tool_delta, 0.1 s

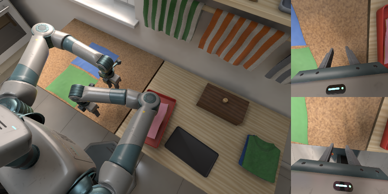R -321 940 347, 1 100 0, 84 -1 -54, 50. L -212 940 515, 0 100 -1, 84 0 -54, 50. Base. Camera 1779, 0 90 43, 100 1 0

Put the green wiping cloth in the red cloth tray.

R500501500 L500501500 B500504500
